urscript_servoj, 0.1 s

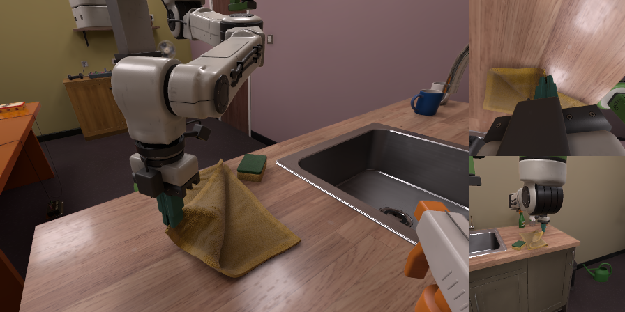R joints 12 81 94 52 -88 -82 7, 785 -422 971, -5 -2 -100, -94 -33 5, 3. Torso joints 503. Camera 1087 -566 1251, -62 63 -46, 73 68 -5
servoj([0.2055, 1.4138, 1.6377, 0.9132, -1.5388, -1.4236, 0.1148])
rq_move(247)
set_torso([0.503])

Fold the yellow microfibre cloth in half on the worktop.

servoj([0.1544, 1.4184, 1.5976, 0.9315, -1.5692, -1.4380, 0.0608])
rq_move(242)
